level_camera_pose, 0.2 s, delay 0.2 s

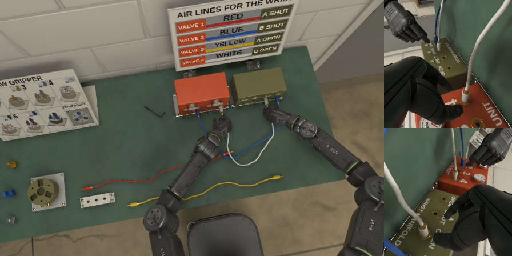R 327 1168 367, -9 58 81, -99 1 -12, 15, tips 13 20 104, 13 59 105, 6 37 55, -8 35 49, -18 33 45. L 116 1171 322, -18 59 78, -97 0 -23, 15, tips 14 -20 104, 13 -59 106, 6 -37 56, -8 -35 49, -18 -34 45. Base. Camera 1263, 0 97 23, 100 0 0
R582792342491558581401501488015t500500500i500500500m500500500r500500500l500500500 L529793331482559578403500477015t500500500i500500500m500500500r500500500l500500500 B500500500

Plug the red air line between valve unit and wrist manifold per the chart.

R578786332512563577401501514016t499499500i500501500m500500507r500499505l500499502 L506786317459564565415499448017t500501500i500499500m500501506r500501505l500501503
